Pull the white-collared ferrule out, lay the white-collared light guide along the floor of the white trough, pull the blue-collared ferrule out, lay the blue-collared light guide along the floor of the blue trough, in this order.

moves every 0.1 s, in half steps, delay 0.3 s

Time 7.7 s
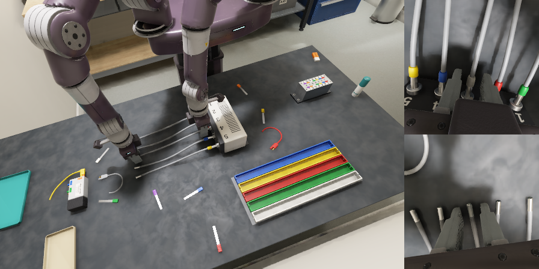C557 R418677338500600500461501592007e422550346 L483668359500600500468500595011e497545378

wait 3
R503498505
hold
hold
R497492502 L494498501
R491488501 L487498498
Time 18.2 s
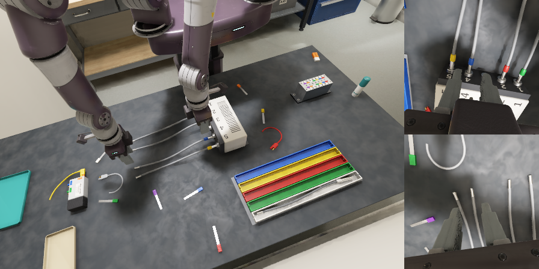C557 R421655327500600500472500596032e426528341 L485646348501600500466501594031e503528378

L502498503
hold
hold
L502500503
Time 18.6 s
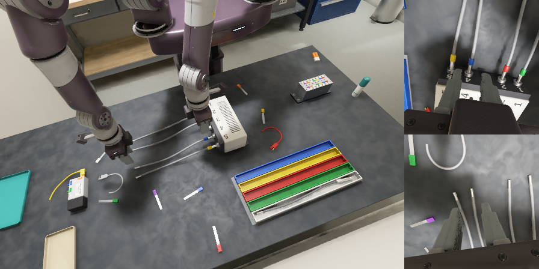C557 R421655327500600500472500596032e426529341 L485646348500600500466500594031e503528378

R502498503
hold
R502508503 L502506503
R502526503500502500500 L504524502500502500500
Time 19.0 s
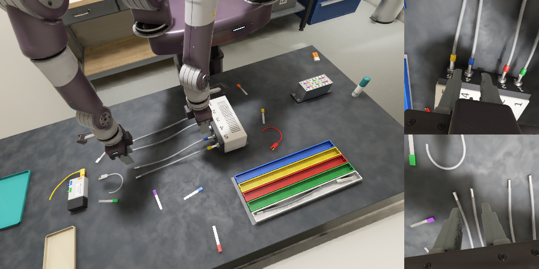C557 R421655327500600500472500596032e426529341 L485647348500600500466500594031e503528378

R502550503 L505548504
R502572503500504500500 L505568504501502502500
R502574503500504500500 L504570502
R504558502 L502556503
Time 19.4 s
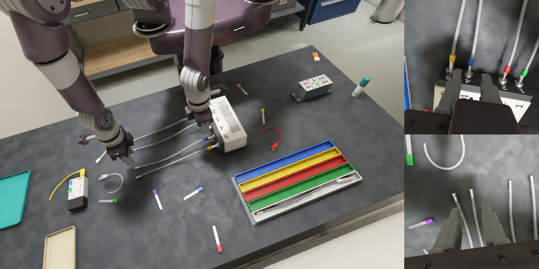C557 R421658327500600500472500596032e426531340 L486649348500600500467500594031e503531377

R502540503 L500540504
R502526503 L500528504
R502514503 L502516503
R501504502
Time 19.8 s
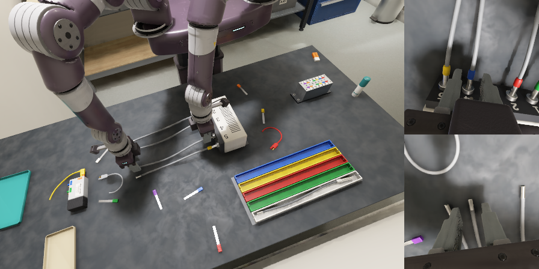C557 R421673327500600501474499597032e425546336 L486664349500600501467499594031e502543374

hold
hold
R501498502500500500468 L501498502500500500468
hold
